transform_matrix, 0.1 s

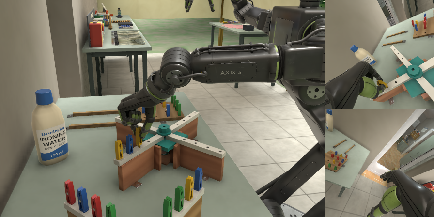R 352 -382 383, 0 0 -100, 100 0 0, 96, tips 15 -12 123, 21 106 124, 4 106 125, -13 107 122, -28 104 102. L 577 397 130, 6 -4 -100, -84 55 -7, 0, tips 15 -37 124, 16 -56 125, 6 -45 63, -10 -43 56, -22 -42 50. Base. Camera 506 1062 464, 1 -93 -38, -100 -1 0
right matrix: 0.000 1.000 -0.004 0.352 1.000 0.000 0.002 -0.382 0.002 -0.004 -1.000 0.383; gripper: 0.096; thumb: 0.015 -0.012 0.123; index: 0.021 0.106 0.124; middle: 0.004 0.106 0.125; ring: -0.013 0.107 0.122; little: -0.028 0.104 0.102
left matrix: -0.547 -0.835 0.056 0.577 -0.837 0.546 -0.038 0.397 0.001 -0.068 -0.998 0.130; gripper: 0.000; thumb: 0.015 -0.037 0.124; index: 0.016 -0.056 0.125; middle: 0.006 -0.045 0.063; ring: -0.010 -0.043 0.056; little: -0.022 -0.042 0.050
base: 0.000 0.000 0.000

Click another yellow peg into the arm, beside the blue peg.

right matrix: 0.000 1.000 -0.005 0.353 1.000 0.000 0.002 -0.382 0.002 -0.005 -1.000 0.383
left matrix: -0.547 -0.835 0.056 0.577 -0.837 0.546 -0.038 0.397 0.002 -0.067 -0.998 0.133; thumb: 0.018 -0.054 0.117; index: 0.019 -0.038 0.118; ring: -0.011 -0.043 0.055
base: 0.000 0.000 -0.001
